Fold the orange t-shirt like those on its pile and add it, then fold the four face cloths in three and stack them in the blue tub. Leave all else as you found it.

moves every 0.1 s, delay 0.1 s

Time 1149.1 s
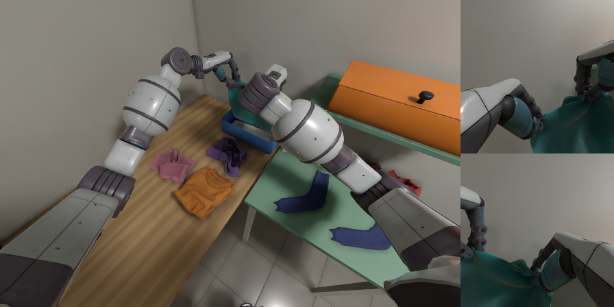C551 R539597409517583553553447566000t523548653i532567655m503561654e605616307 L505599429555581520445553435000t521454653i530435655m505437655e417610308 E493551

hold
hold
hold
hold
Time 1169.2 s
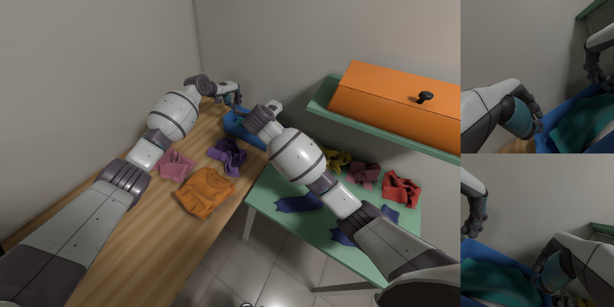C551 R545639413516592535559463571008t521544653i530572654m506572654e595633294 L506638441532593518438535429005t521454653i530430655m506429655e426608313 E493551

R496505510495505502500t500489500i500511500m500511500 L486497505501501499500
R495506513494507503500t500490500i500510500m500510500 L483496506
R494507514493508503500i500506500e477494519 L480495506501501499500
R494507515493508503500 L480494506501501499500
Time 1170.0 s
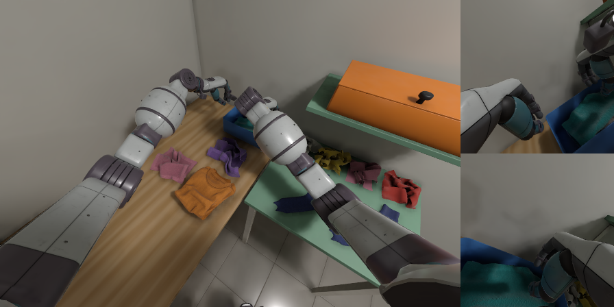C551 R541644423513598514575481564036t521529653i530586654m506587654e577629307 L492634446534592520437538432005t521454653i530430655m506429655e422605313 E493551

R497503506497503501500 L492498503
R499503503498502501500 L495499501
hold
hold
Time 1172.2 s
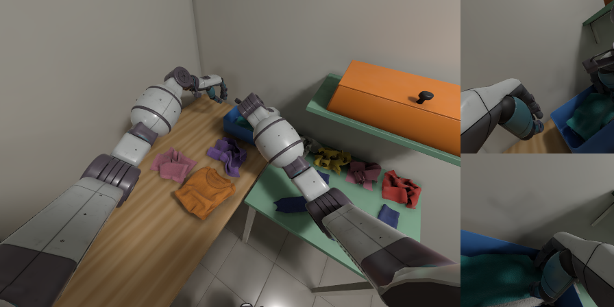C551 R546656419509599509584488552036t521530653i530586654m506587655e576633303 L489633447535591520438539432005t521454653i530430655m506429655e421605313 E493551

R502492501501498498500t500509500i500492500m500492500
R503490501503497496500t500511500i500490500m500490500
R504489500504495495500t500510500i500489500m500489500
R504493499504494494500t501504499i500497499m500498499
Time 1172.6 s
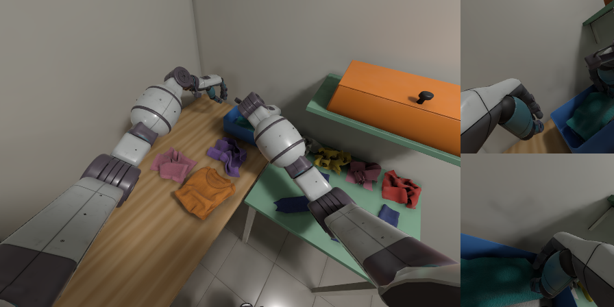C551 R548652420513598513581481555014t521541653i530576655m506577655e579632302 L489633447535591520438539432005t521454653i530430655m506429655e421605313 E493551

R506497498504494493500t502517494i500489496m500493497
R507500498505494494500t500501500i500498500m500497500
R507502499504494495500i500500502
R506502499503495496500t499495503i500502502m500499501
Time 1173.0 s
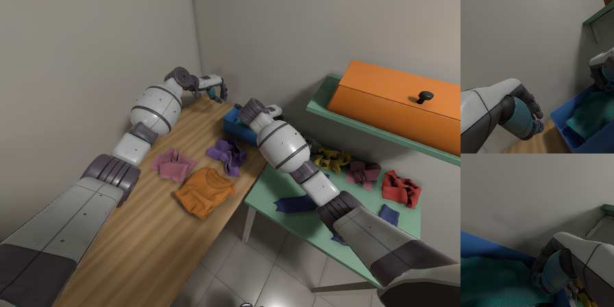C551 R551652420521596521574471561004t522547652i530571654m506572654e585633299 L489633447535591520438539432005t521454653i530430655m506429655e421605313 E493551

R504502498502497497500t501507498i500495498m500497499
R502502499502498499500t500499500i500499500m500499500
Rt500498501
hold
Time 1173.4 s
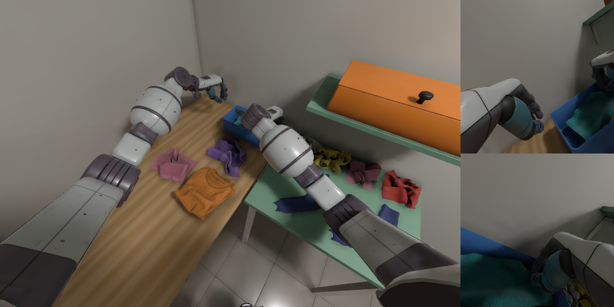C551 R552652419522594524571467562003t522546652i530570654m506570654e588633297 L489633447535591520438539432005t521454653i530430655m506429655e421605313 E493551

Rt500499501
hold
R500504500
R500507500499500500500
R501510500499500501500
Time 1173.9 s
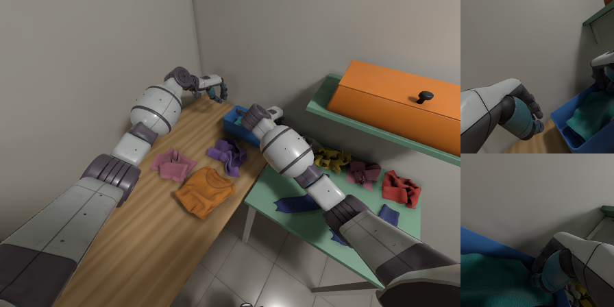C551 R552654419522595523571468563005t521545653i530571655m506571654e588633297 L489633447535591520438539432005t521454653i530430655m506429655e421605313 E493551

R501510500
R501511499499500501500e502500499
R500510499499500501500
R500507499499500502500
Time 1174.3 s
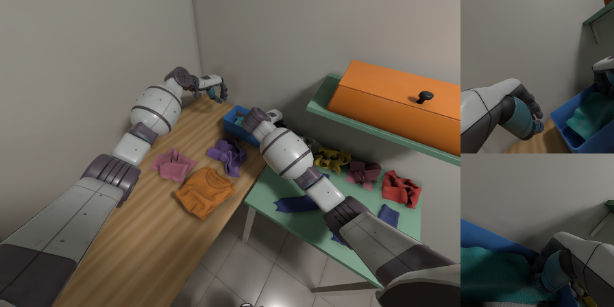C551 R552658419521595522572470563005t521545653i530571655m506570654e588634296 L489633447535591520438539432005t521454653i530430655m506429655e421605313 E493551

R499505498498500502500
R498502495497500503500
R496501491497500503500
R495501489497500503500
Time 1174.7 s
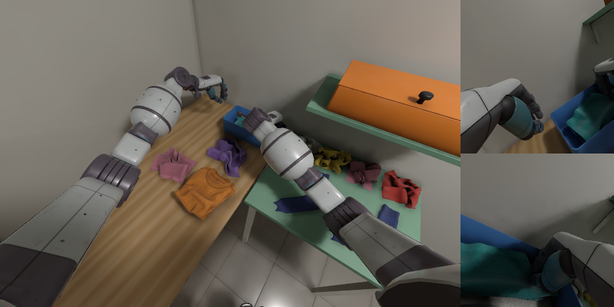C551 R551659417517597519573475564004t521546653i530571655m506571654e588635295 L489633447535591520438539432005t521454653i530430655m506429655e421605313 E493551

R494500489497500503500
R495497492498500503500
R497493495t500499500
R498485498500500500500
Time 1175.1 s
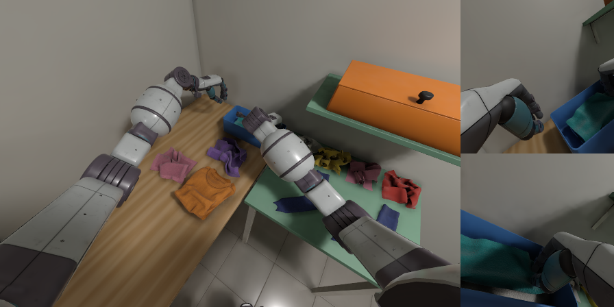C551 R549658413513598516573479565005t521546653i530571655m506571654e587636294 L489633447535591520438539432005t521454653i530430655m506429655e421605313 E493551

R497477499501500498500
R495475499503499497500e503494507
R493477499504498497500
R491480499504497497500
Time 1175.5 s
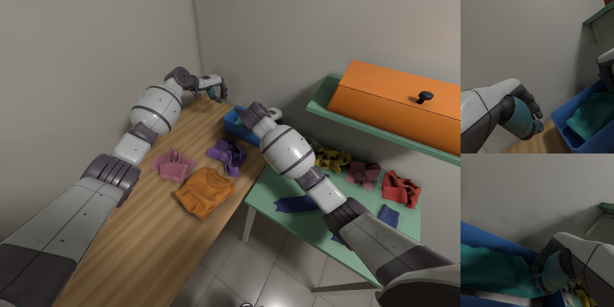C551 R547649413516596521572474565005t521545653i530571655m506571654e588634296 L489633447535591520438539432005t521454653i530430655m506429655e421605313 E493551

R490482499504498497500
R489484499503498498500
R489485500503498498500
R490486500503499498500
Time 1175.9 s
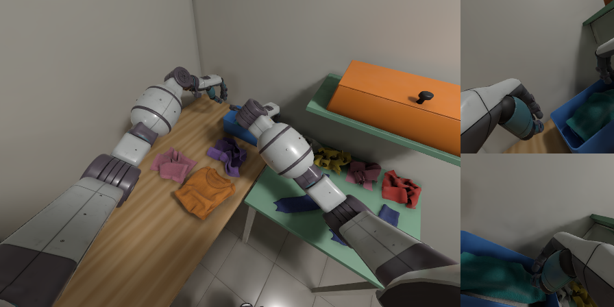C551 R543641413519595526568468566005t521545653i530571655m506571654e587633297 L489633447535591520438539432005t521454653i530430655m506429655e421605313 E493551

R492488500502499498500
R495493500
hold
hold
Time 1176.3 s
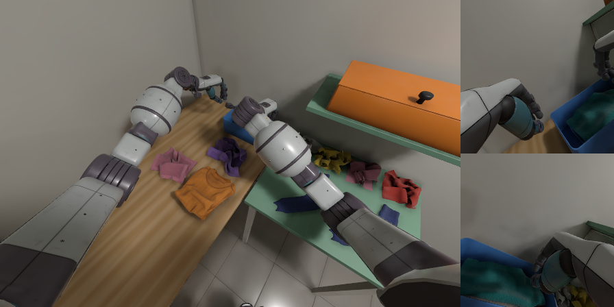C551 R541638413520594528567466566005t521545653i530571655m506571654e586633299 L489633447535591520438539432005t521454653i530430655m506429655e421605313 E493551

hold
R498498497500498500500t500499500i500501500m500502500 L498500497500499500500t500502500i500498500m500499500
R495497493500496500500t500495500i500505500m500505500 L496500494500497500500t500505500i500495500m500495500
R493496489500495501500t500492500i500508500m500509500e509500495 L494500492499496501500t500508500i500492500m500492500
R493496489500494501500t500489500i500511500m500510500 L494500491499496501500t500510500i500490500m500490500
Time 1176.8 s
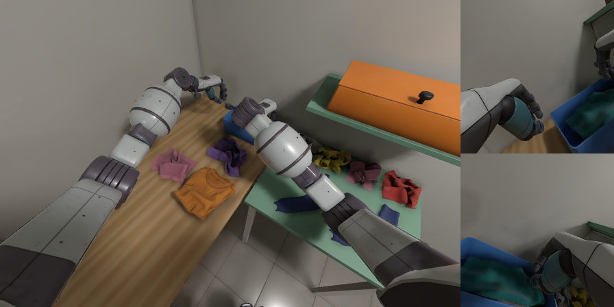C551 R539637411519594529565466568011t521542653i530574655m506574654e588633297 L488633445534592521439539430011t521457653i530427655m506426655e418607311 E493551

R493495489500493501500t500489500i500511500m500511500 L494500491499496501500t500511500i500489500m500489500
R491497487499493501500t500489500i500511500m500511500 L493502490499495501500t500512500i500489500m500489500
R491496485499492501500t500492500i500508500m500508500 L493501489499494501500t500509500i500491500m500491500
R490495483499491501500t500495500 L491500487499494501500m500495500
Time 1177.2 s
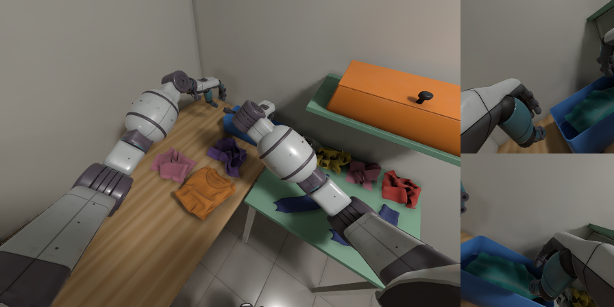C551 R535636406515594530558467574038t521529653i530587655m506588654e592634294 L485633441531593522444536426038t521471653i530413655m506413655e413610306 E493551

R489496481499490501500 L492501485499493501500e483509486
R488496480499489501500 L491502483499492501500
R488497478499488501500 L490502482498492501500
R488496477499488501500e517499488 L490502481498492501500
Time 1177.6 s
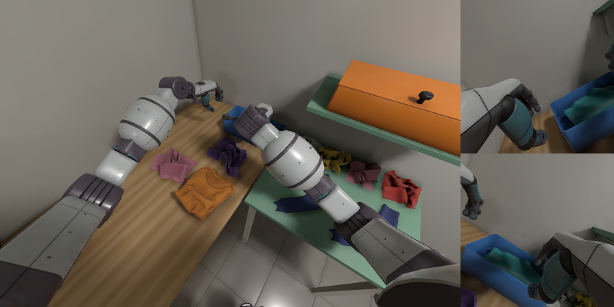C551 R531634397510595531546468583044t521526653i530590655m506590654e597635289 L481634434527593524452534419044t521474653i530410655m506409655e406615300 E493551

R487498475499487501500e519498488 L491502480498491502500
R488500474499486502500 L491504478498490502500
R487501473498485502500 L491505477497490502500
R488499473497484501500 L491504477497490502500
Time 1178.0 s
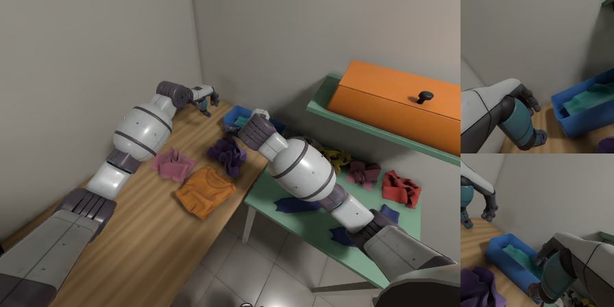C551 R525633387502595531530470591044t521526653i530590655m506590654e605634284 L476635425522595524463531412044t521474653i530410655m506409655e403621292 E493551

R488501473496483500500 L491504477497489502500
R490504473496482500500e526490489 L492506477496489501500
R491506474496482501500 L494508477496490501500
R492506475496483501500 L495508478496491502500
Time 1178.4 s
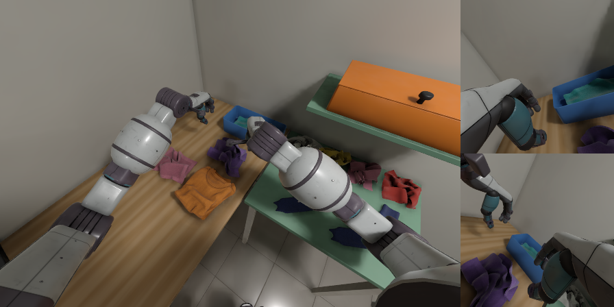C551 R520634375495596526506474596044t521526653i530590655m506590654e615631279 L473637416516596522477526406044t521474653i530410655m506409655e402626285 E493551

R493507477495484501500 L496509479496491502500
R493508478496485500500 L497508480496492501500
R494508481497486500500 L498508482497492501500
R495509482497488500500 L498508483497493501500
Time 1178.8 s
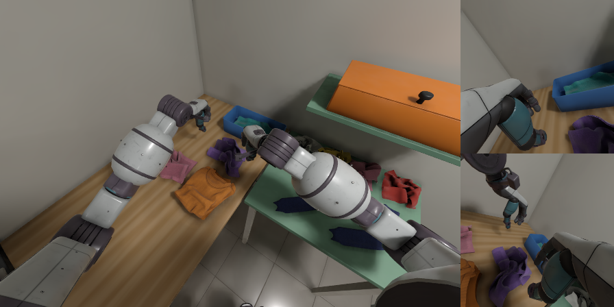C551 R516637365490598520483479596044t521526653i530590655m506590654e623627275 L471641407512597519489521403044t521474653i530410655m506409655e402631279 E493551

R497508484497489501500 L499507485497494501500
R497507486497490501500 L499506486497495501500
R497506488497491500500 L499505488498495501500
R497506489498492500500 L499506489498495501500
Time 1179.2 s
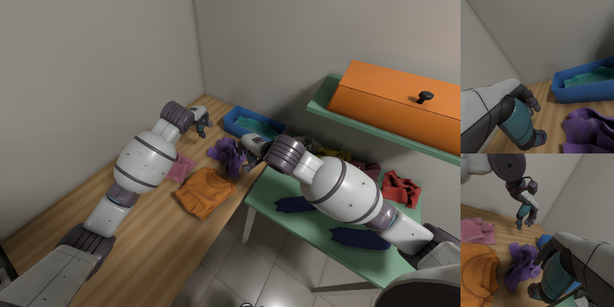C551 R514640358488598514468483593044t521526653i530590655m506590654e628624273 L470643400510598517497517402044t521474653i530410655m506409655e404634275 E493551

R498506489498493500500 L499506490498496501500
R498506490498494501500 L499504491499497501500
L500502495499498500500
R500502498500499500500
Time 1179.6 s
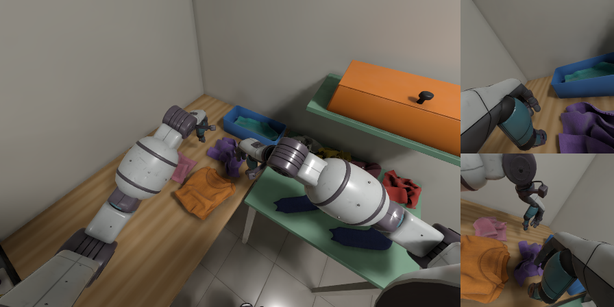C551 R513643353486599510459485590044t521526653i530590655m506590654e631622272 L469645396508598516503516401044t521474653i530410655m506409655e404636273 E493551

R500500500 L500500500
hold
hold
hold
